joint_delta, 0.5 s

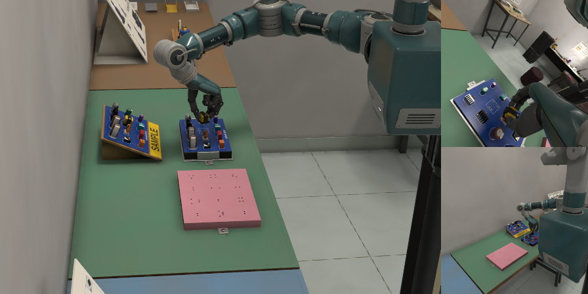R joints 86 47 -98 78 -84 116 11, 496 -309 98, 0 -1 -100, -93 -37 1, 19, tips 15 30 124, 24 64 125, 6 64 125, -10 42 56, -22 42 51. Torso joints 674. Base. Camera 575 1558 954, -6 -89 -46, -100 6 3

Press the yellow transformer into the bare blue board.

R551514359412626405553485t502519493i499491497m500492496r500499501l500500500 T496 B500500500
